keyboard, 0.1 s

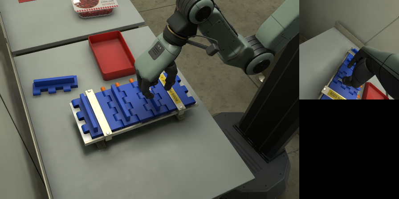R 77 647 542, 16 98 8, -87 18 -47, 21, tips 20 26 149, 20 80 150, 8 52 89, -13 49 80. Camera 822, 6 78 62, 100 -8 0

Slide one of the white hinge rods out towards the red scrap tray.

> a5 f4 w22 l1 x10 thumb 0 1 -1 index 0 -3 -1
